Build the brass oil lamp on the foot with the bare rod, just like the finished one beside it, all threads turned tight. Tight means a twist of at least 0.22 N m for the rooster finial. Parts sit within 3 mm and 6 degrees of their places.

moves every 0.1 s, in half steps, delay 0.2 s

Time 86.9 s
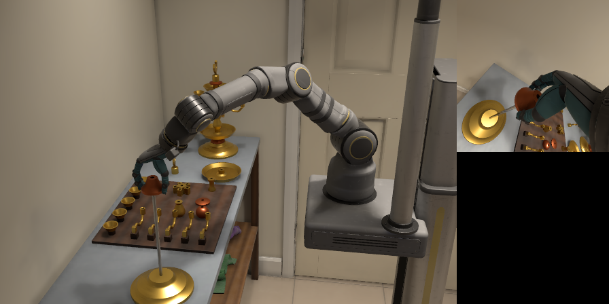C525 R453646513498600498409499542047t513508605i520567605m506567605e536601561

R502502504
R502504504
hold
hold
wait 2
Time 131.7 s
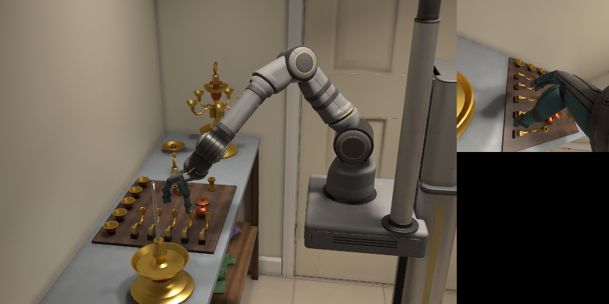C525 R462681555492599492431500572070t513498605i521580605m506580605e541594579

R471538645504552494500e461542535
R469538646502552495500e460548538
R476534645502552495500e462550542
R484530644502554495500
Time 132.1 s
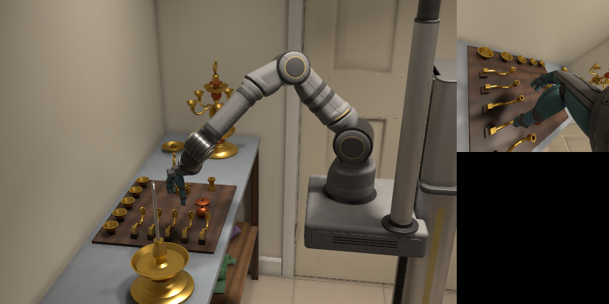C525 R458688579494600497457500590070t513498605i521580605m506580605e535600584

R496524642502554495500
R508518644502554495500
R519512643502552495500
R527508642502552495500
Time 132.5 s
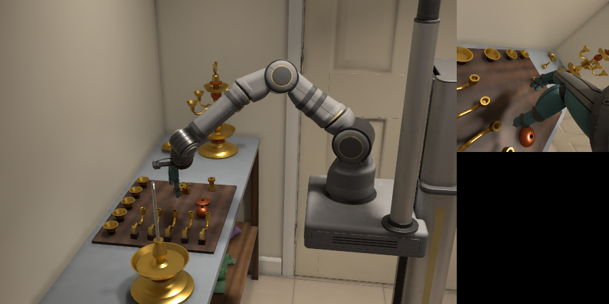C525 R456692602496600499485501599070t513498605i521580605m506580605e531607590

R530514634500548496500e491538544
R526524620500544496500e489546543
R516538587501532497500
R505544555
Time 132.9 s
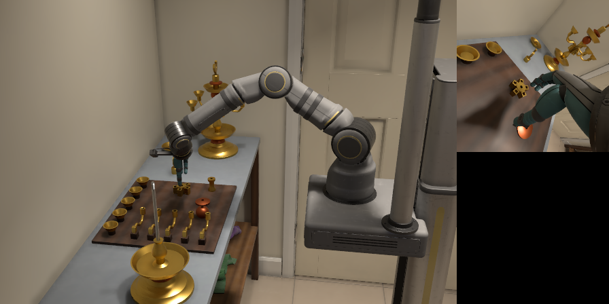C525 R459694621499600500509500600070t513498605i521580605m506580605e530611595

R501536526
R499522512500504500500
hold
R500502500
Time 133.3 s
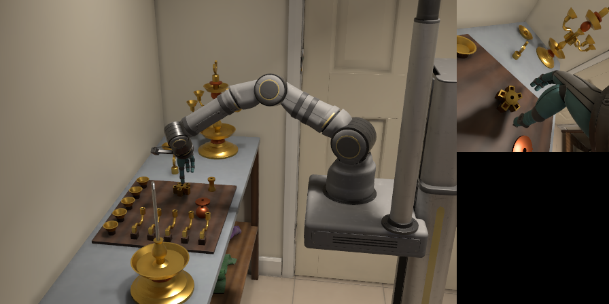C525 R461700632500600500523500597070t513498605i521580605m506580605e527619599

hold
hold
hold
hold
hold
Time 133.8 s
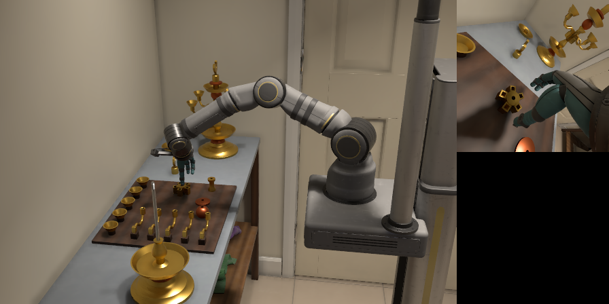C525 R461701632500600500524500597070t513498605i521580605m506580605e527619599

R500500500
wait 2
R489514500
R477526502
R470542502
R470548502
R481550502
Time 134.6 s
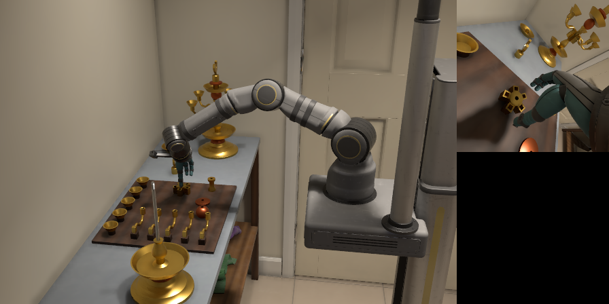C525 R458704632500600500524500597070t513498605i521580605m506580605e525623599

R490546502
R496532502
R498518501
hold
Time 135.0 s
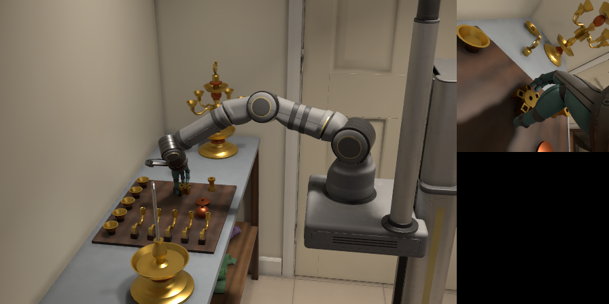C525 R456712633500600500524500597070t513498605i521580605m506580605e522630598

Rt500502500i499497500m500497500
Rt500504500i499495500m500495500
Rt500504500i500495500
Rt500504500i500495500m500495500
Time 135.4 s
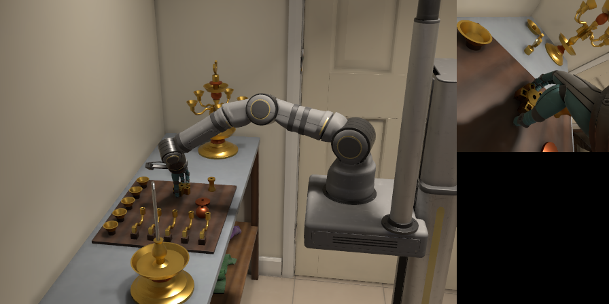C525 R455713633500600500524500597067t513499605i520578605m506579605e522631598

Rt500504500i500495500m500495500
Rt500504500i500499500m500495500
Rt500504500i500501500m500495500
Rt500504500m500499500
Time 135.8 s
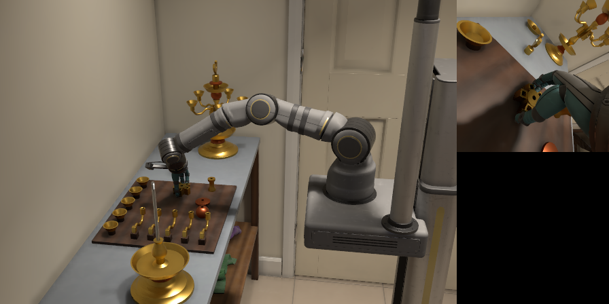C525 R455712633500600500524500597056t513504605i520573605m506573605e522631598

Rt500504500m500501500
Rt500506500i500496500m500497499
Rt500513499i500491500m500492499
Rt501520498i499488500m499489498
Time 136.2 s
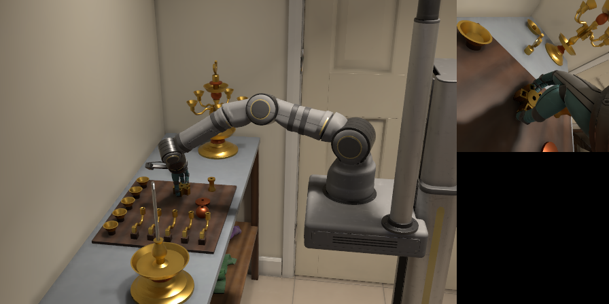C525 R455712633500600500524500597052t513507605i520574605m506571605e522631598

hold
Rt502522497i500489499m499489498
hold
hold
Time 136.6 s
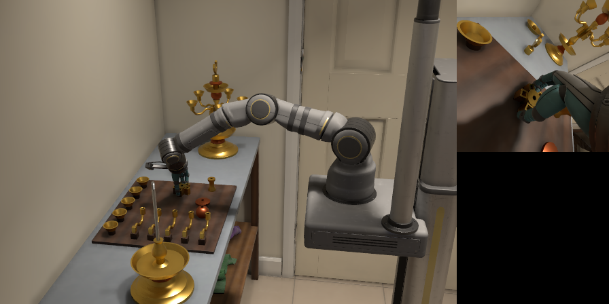C525 R455712633500600500524500597048t513509605i519570605m506568605e522631598

R502478499t501521496
R502456495500498500500
R502434486500494500500
R505420472498488501500
R507416444496478500500e531420495
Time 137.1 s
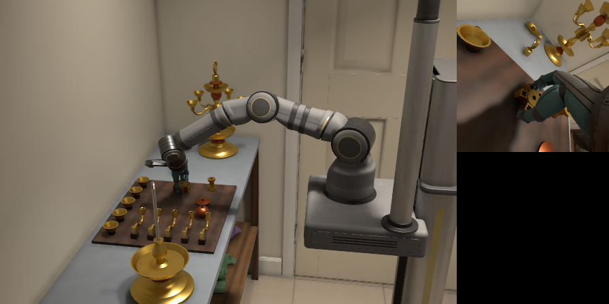C525 R456708632500600500523500597047t513509604i519570605m506568605e523627597

R511414418496470500500
R514418395494460501500
R515422383494456501500
R514424377496454500500
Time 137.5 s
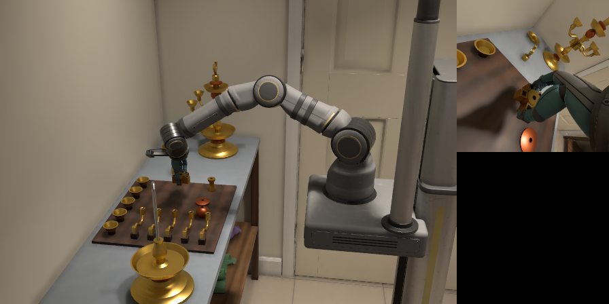C525 R457697624500600498512502599047t513509604i519570605m506568605e526618597

R513424373495452498500
R512424372497452499500
R510424372499452498500e542446468
R508424373502452499500e539454469
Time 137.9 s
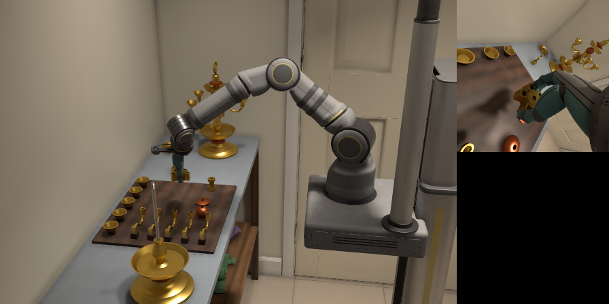C525 R459684602501600495484505599047t513509604i519570605m506568605e536602590

R506422372503452501500
R506422372503452501500
R506420372503452503500
R505420375503452503500
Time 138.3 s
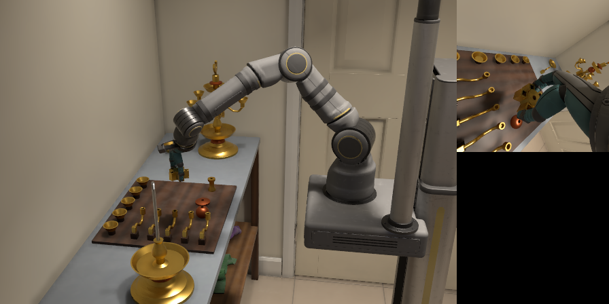C525 R460673585501600497462503593047t513509604i519570605m506568605e540596586

R503418376503452503500
R501416377503454501500
R499414377503454501500
R497414378501456502500e503498477
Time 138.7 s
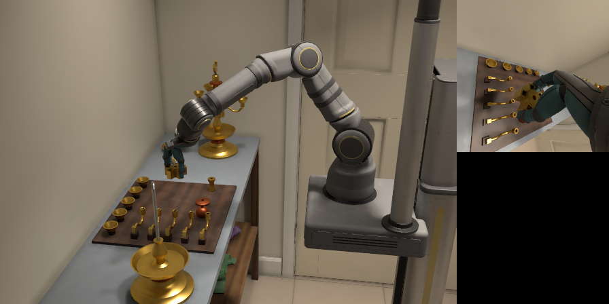C525 R460660562500600499437501578047t513509604i519570605m506568605e546591579

R498412380501456502500
R497410383500458500500
R497410383500458500500t500520497i502491499
R494418386500460500500
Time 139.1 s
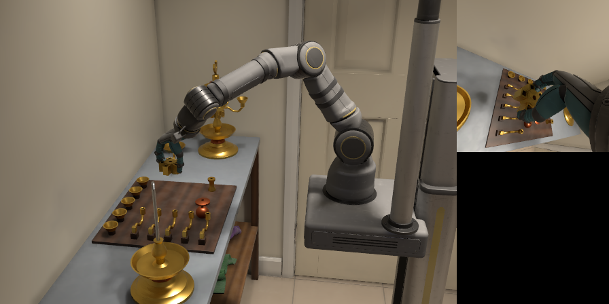C525 R460646543500600500421500561047t513509604i519570605m506568605e546591575

R493432393498464501500
R490460410498474501500
R486486431
R490500458
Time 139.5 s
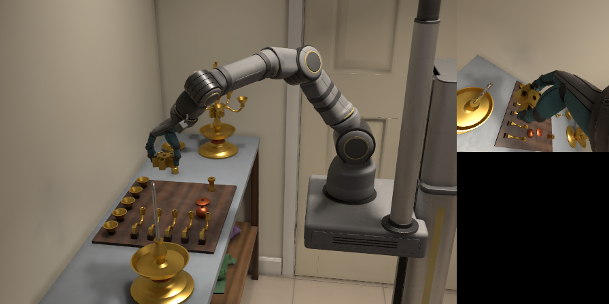C525 R459636528500600500411500546047t512509604i520570605m507568605e543593571

R493502479500498500500
R498500495
Rt502521497m497488498
hold
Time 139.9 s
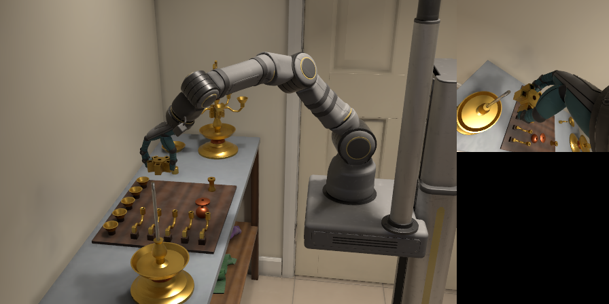C525 R458635521500600500409500542047t512509604i520570605m507568605e539596566

hold
hold
hold
hold
hold
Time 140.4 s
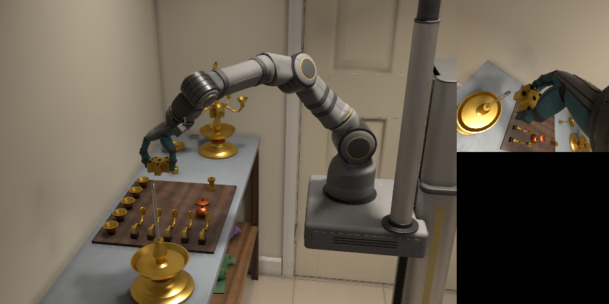C525 R458635521500600500409500542048t512509604i519570605m506568606e539596566

hold
R502496504
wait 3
R493502484
R485506467501500502500
R480510452503500501500
R480510452
R486506465503500501500
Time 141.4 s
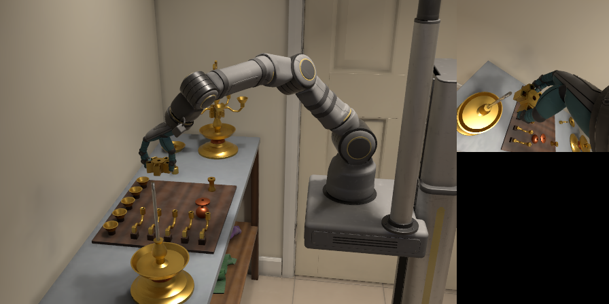C525 R457636519500600500409500542048t512509604i519570605m506568606e538597565

hold
hold
R501498502
hold
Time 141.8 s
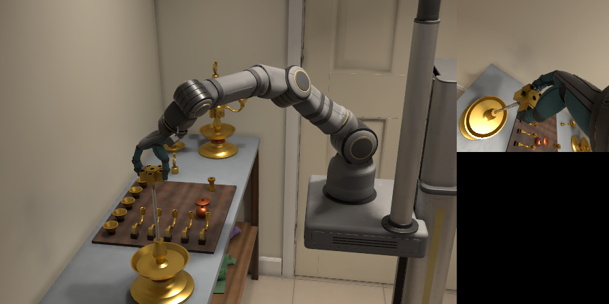C525 R454637512500600502409499541048t512509604i519570605m506568606e535603558

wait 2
R499498503
R499500503
R499502503
R501504502
R501506502
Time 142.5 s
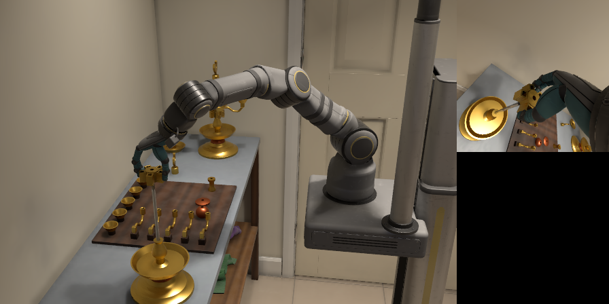C525 R454638512499600502409499542048t512509604i519570605m506568606e535603558

R501508502
R501510502t503521497m498489497
R501512502
R501512502
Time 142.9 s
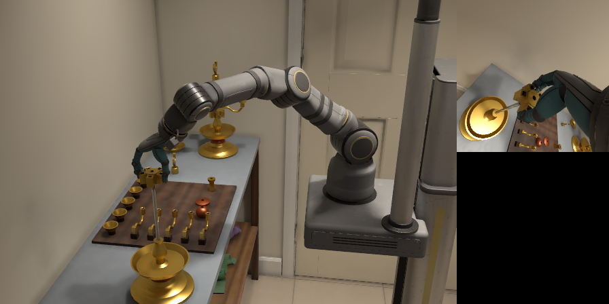C525 R454639512499600502409499542048t512509604i519570605m506568606e535603558

R500512504
R500512504
R502512504
R501512502
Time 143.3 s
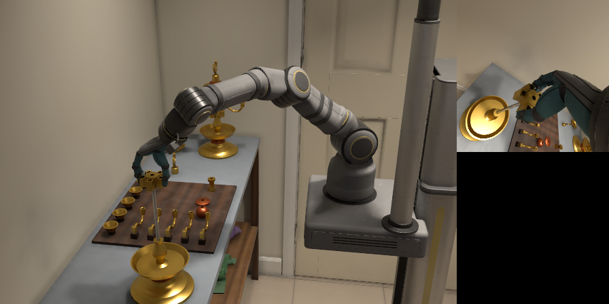C525 R454641512499600502409499542048t514509605i519570605m506568605e535603559

R501512502t500522497
R501512502e494504505
R501510502
R501508502
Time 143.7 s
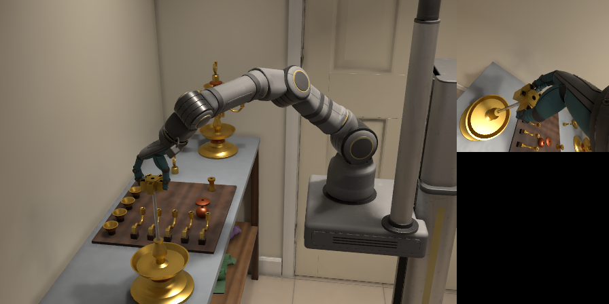C525 R454644512499600502409499542048t514509605i519570605m506568605e534603559

hold
hold
hold
hold
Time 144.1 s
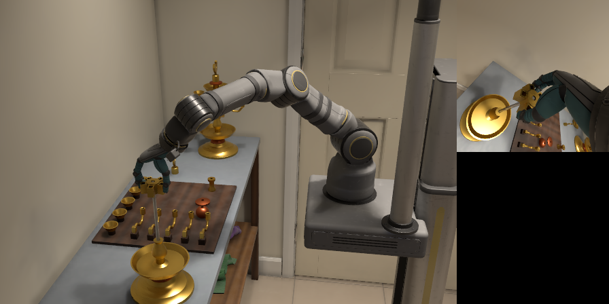C525 R454645512499600502409498542048t513509605i519570605m506568605e534603560

R500504504489500505500t500519498i502492500m498490498
R501510506478500510500t500518498i502493500m498491498
R502516510465500516500t500517498
R504520509460500518500t501516498i502494500m498492498
R504524509456500520500
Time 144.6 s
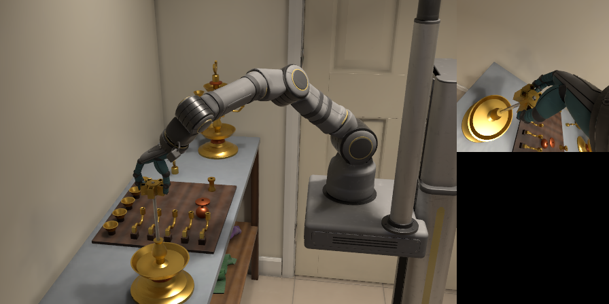C525 R454646512497600498409498542048t513508605i520570605m506568605e535602562

R504530509456500520500t501515498
R504540509459500516500
R504552509466498513500m498493499
R503578507477498508500e500500515
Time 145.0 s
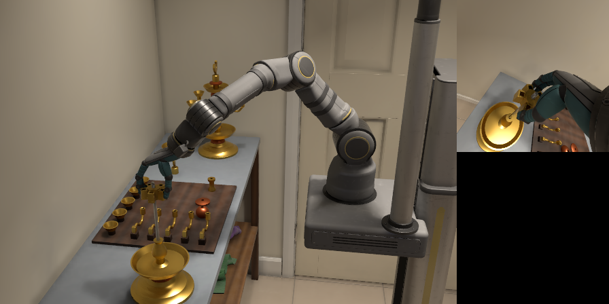C525 R454649513487596477409498542049t512508605i520571606m505568605e540595570

R502598505e482514504
R502612504
R502610504
R502594504
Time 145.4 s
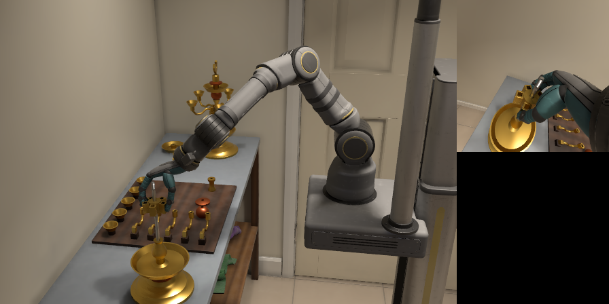C525 R454662513481591462409499541049t512508604i520571606m505568605e540595573

R501572502
R501546502
Rt501511500i501495500m499494499
Rt500504500i500498500m500498500
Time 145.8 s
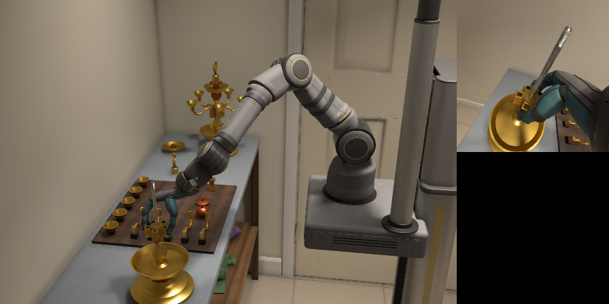C525 R454677513482591462409499541048t512508604i520571606m505569606e536598571

Rt500499500i500501500m500501500
R501502502t500499500i500502500
Rt500498500i500502500m499502500
Rt500498500i500502500m499502500
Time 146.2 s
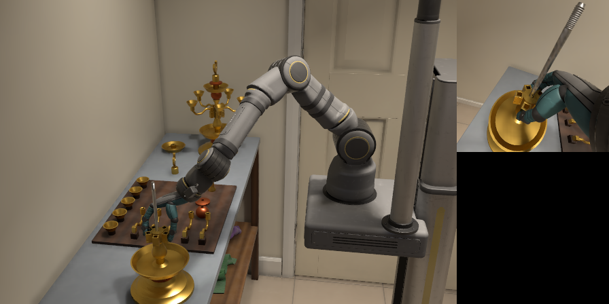C525 R454678513481591462409499541051t513507604i520572606m506570606e536599571

Rt500495500i500506500m499507500
Rt500495500i500507500m500509500
Ri500504500m501506500
Ri500500499m501502500
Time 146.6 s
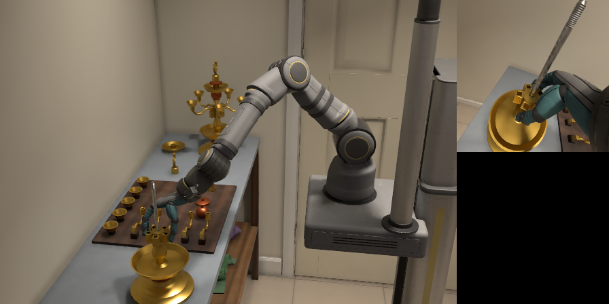C525 R454679513481591462409499541057t513504605i520575606m505573606e536599571

Ri500498500m500499500
Ri500499500
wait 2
R506490513
R512482525
R517468538505500498500
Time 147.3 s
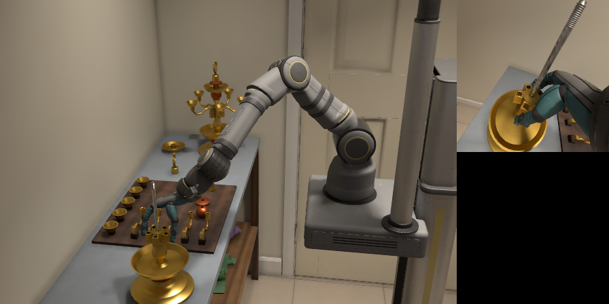C525 R454679513481591462409499541064t512501605i520578605m505578606e536599571

R520460544511502495500
R517450543520502491500
R516446539529502487500
R513444534535500484500
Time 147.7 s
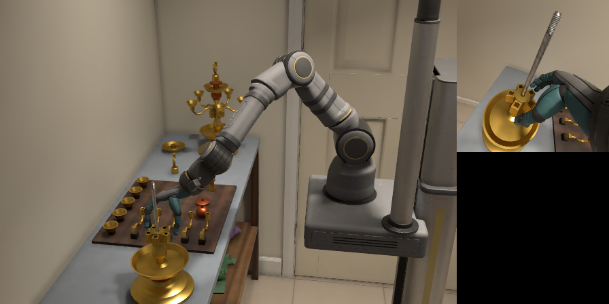C525 R456675517482591464409499541064t512501605i520578605m505578606e540595573

R513446529534500482500
R513452525530500484500
R511462519523500487500
R508476512
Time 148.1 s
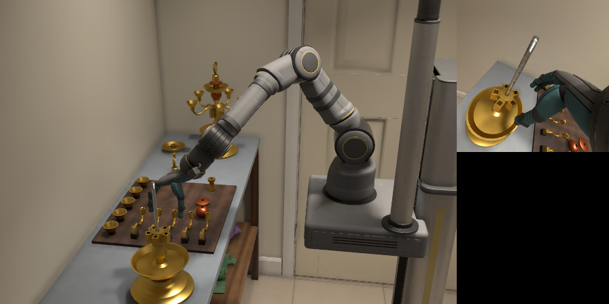C525 R459666524490598481409498542064t512501605i520578605m505578606e543593574

R503488507507500497500
hold
hold
hold
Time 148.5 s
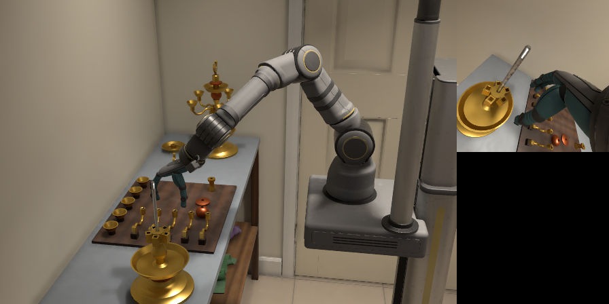C525 R460662526494599489409499542064t512501605i520578605m505578606e544592573

hold
Rt500499500i500502500m500501499
Rt500496500i499506500m500504500
Rt500492499i498509499m499508500
Rt500491499i498509499m499510500
Rt500493499m499508500
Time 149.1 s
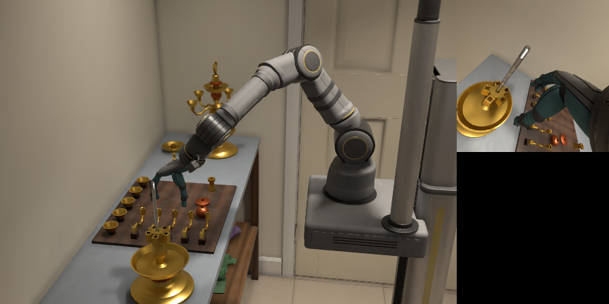C525 R460662526494599490409499542071t512498605i520582605m505580606e544592573

hold
hold
hold
R495512518503494503500t500502500i500494501m500497499
R490526535507486506500t500508501i500489501m500492499
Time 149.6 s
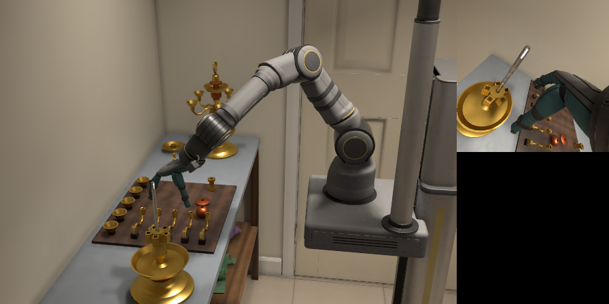C525 R460662526494599490409499542080t512490603i518589604m504590606e544592573

R484546562510476508500t500513501i500486501m500489500e503498527
R481562583511470510500t500514501i500488500m499487500
R486578599507468510500t500513500i500488500m499487500
R494588608501468508500t500512500i500489500m500488500
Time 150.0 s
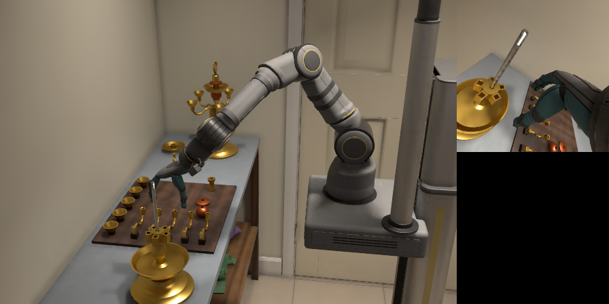C525 R459666532491599493406494535066t513500605i518576606m504580605e544592575

R510594610493472503500t500512500i500488500m500488500
R524596612487476499500t500511500i500490500m500488500
R549584607481484493500t500509500i500494500m500493500e515500552
R571570598477490488500t500503500i500497500m500495500
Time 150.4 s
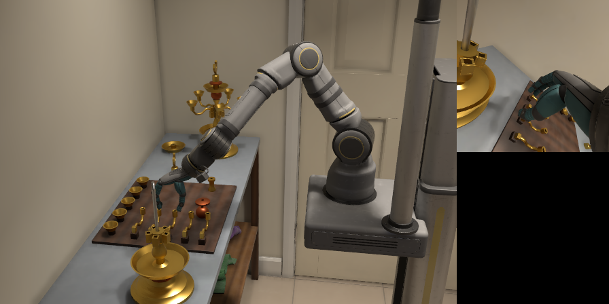C525 R457680548488599492402490519036t512514605i518562606m503564605e545592581

R590548573479498488500t500503500m500497500
R597536548482506489500t500503499i500496499
R575534521t500502500i500499500
R546538505493506494500
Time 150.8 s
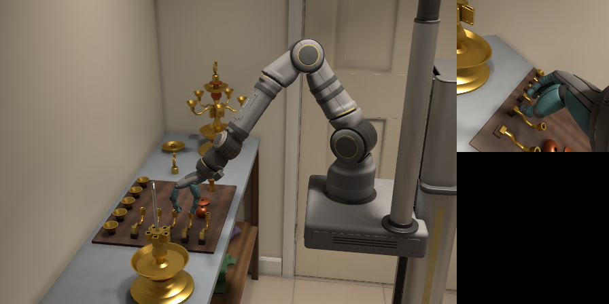C525 R470691562494598479401497515023t512521605i518556605m503557605e550591592

R519532498
hold
hold
hold
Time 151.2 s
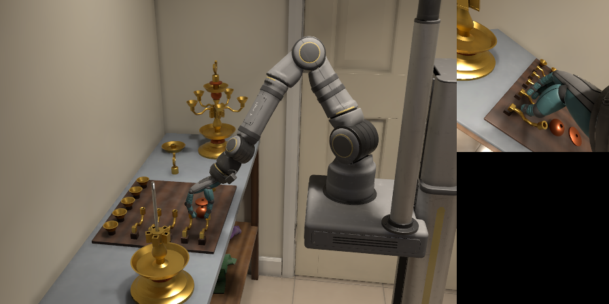C525 R476696563496597477402500518022t512522605i518556606m503557605e551592597

hold
hold
R500500500
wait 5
R499500498
hold
hold
hold
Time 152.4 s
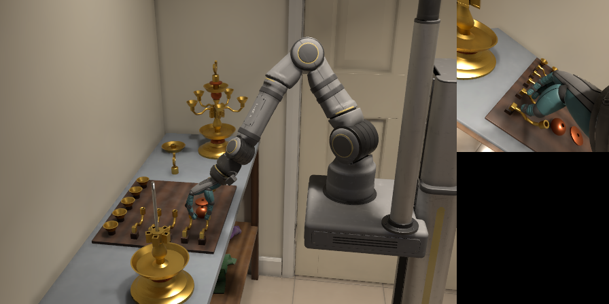C525 R476696563496597477402500518022t512522605i518556606m503557605e550593597

R499500503
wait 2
R503514497
R506530493
R507544490
R506550489500498500500
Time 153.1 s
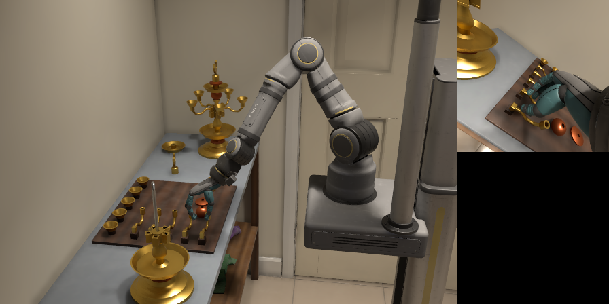C525 R476697562496597477402500518022t512522605i518556606m503557605e549595599

R504548489
R502542490
R499528494
R498516496
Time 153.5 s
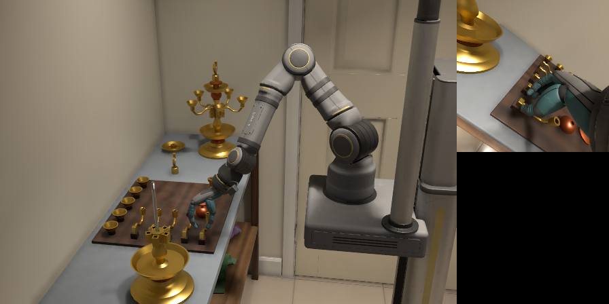C525 R477705561496597477401500517022t512522605i518556606m503557605e543601604

hold
R500502500t500503500i500496500m500497500
Rt500505500i500494500m500495500
Rt500505500i500494500m500495500
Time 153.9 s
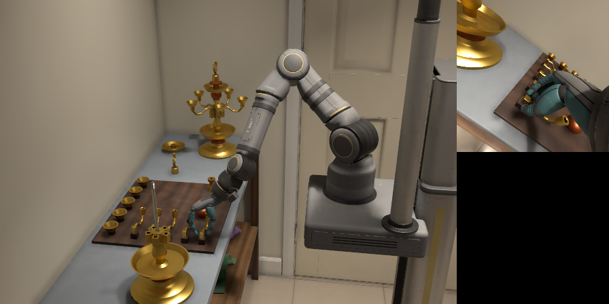C525 R477708560496597477401500517022t512522605i518556606m503557605e542604605

Rt500505500i500494500m500495500
Rt500505500i500494500m500495500
Ri500498500m500495500
Rt500500499i500499499m500495500
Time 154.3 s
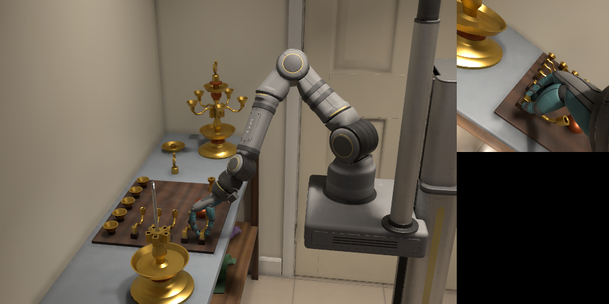C525 R477708560496597477401500517010t513527605i518550606m503551605e542604605

Rt500500499m500495500
Rt500507498i499493498m500499499
Rt501515496i499489497m500498498
Rt502521493i499485495m501495497
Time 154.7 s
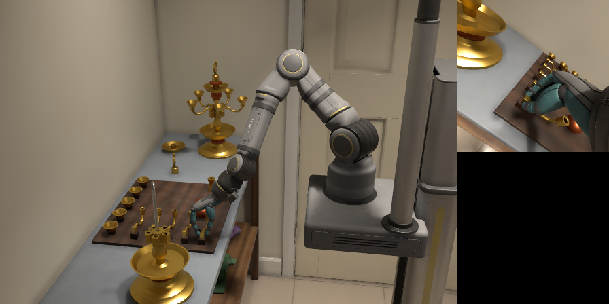C525 R477708560496597477401500517008t513527605i518549606m503547606e542604605

Rt502521492i499485494m501494497
hold
hold
R499480498i499485494e511476480
